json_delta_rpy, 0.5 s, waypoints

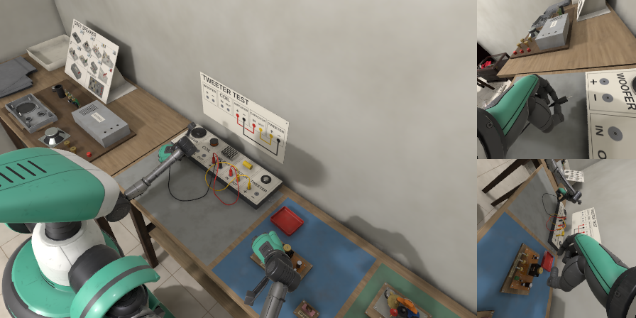R 437 -320 1000, 49 0 -87, 15 98 9, 16, tips 17 25 106, 17 69 107, 6 43 74, -10 40 66, -21 39 60. L 559 315 836, 26 18 -95, 48 -88 -3, 2, tips 18 -34 106, 19 -57 108, 6 -44 69, -10 -40 62, -21 -40 56. Base. Camera 6 -599 1940, 49 47 -73, 70 -72 1

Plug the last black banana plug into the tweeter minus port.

{"right": {"position": {"x": 0.1, "y": -0.1, "z": -0.3}, "thumb": {"thumb_x": -0.1, "thumb_y": -0.5, "thumb_z": -0.2}, "index": {"index_x": 0.0, "index_y": -0.1, "index_z": 0.0}, "middle": {"middle_x": 0.0, "middle_y": 0.0, "middle_z": 0.1}, "ring": {"ring_x": -0.1, "ring_y": -0.1, "ring_z": 0.0}, "little": {"little_x": 0.3, "little_y": 0.0, "little_z": 0.0}}, "left": {"position": {"x": 9.8, "y": -36.8, "z": 80.6}, "rotation": {"roll": 3.4, "pitch": 7.6, "yaw": -20.5}, "grip": 0.00, "thumb": {"thumb_x": 0.0, "thumb_y": -1.0, "thumb_z": -1.2}, "index": {"index_x": 0.9, "index_y": 4.0, "index_z": -2.0}, "middle": {"middle_x": 0.0, "middle_y": -1.0, "middle_z": -3.8}, "ring": {"ring_x": 0.1, "ring_y": -1.5, "ring_z": -2.9}, "little": {"little_x": -0.1, "little_y": -1.1, "little_z": -2.6}}, "base": {"forward": 0.1, "left": -0.2, "turn_left": 0.0}}
